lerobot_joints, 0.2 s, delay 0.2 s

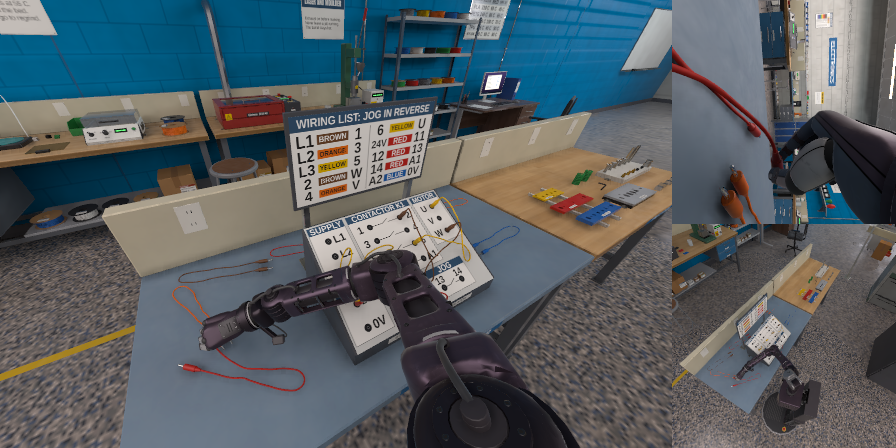R joints 60 46 -90 89 -24 11 40, 554 -67 51, 69 28 -67, -12 95 27, 3, tips 12 29 104, 13 49 105, 6 38 53, -8 36 47, -18 35 43. Torso joints 720. Base. Head -43 35. Camera 115 -63 608, 60 -56 -58, -69 -73 0
{"j1.pos": 59.5, "j2.pos": 46.2, "j3.pos": -90.2, "j4.pos": 89.2, "j5.pos": -23.8, "j6.pos": 10.8, "j7.pos": 39.6, "grip.pos": 3, "thumb_x.pos": 12.0, "thumb_y.pos": 28.6, "thumb_z.pos": 103.9, "index_x.pos": 13.3, "index_y.pos": 49.5, "index_z.pos": 104.7, "middle_x.pos": 5.8, "middle_y.pos": 38.4, "middle_z.pos": 52.7, "ring_x.pos": -8.5, "ring_y.pos": 35.7, "ring_z.pos": 47.1, "little_x.pos": -18.3, "little_y.pos": 35.1, "little_z.pos": 42.7, "t1.pos": 719.8, "forward.pos": 0.0, "left.pos": 0.0, "turn_left.pos": 0.0, "pan.pos": -43.2, "tilt.pos": 35.1}

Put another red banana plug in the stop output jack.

{"j1.pos": 47.6, "j2.pos": 50.8, "j3.pos": -77.3, "j4.pos": 97.6, "j5.pos": -18.6, "j6.pos": -1.5, "j7.pos": 41.1, "grip.pos": 0, "thumb_x.pos": 13.0, "thumb_y.pos": 36.7, "thumb_z.pos": 101.6, "index_x.pos": 14.6, "index_y.pos": 41.8, "index_z.pos": 101.8, "middle_x.pos": 5.8, "middle_y.pos": 37.6, "middle_z.pos": 53.3, "ring_x.pos": -8.9, "ring_y.pos": 35.3, "ring_z.pos": 47.5, "little_x.pos": -18.0, "little_y.pos": 35.1, "little_z.pos": 42.6, "t1.pos": 719.9, "forward.pos": -0.3, "left.pos": -0.2, "turn_left.pos": 0.0, "pan.pos": -43.1, "tilt.pos": 35.1}
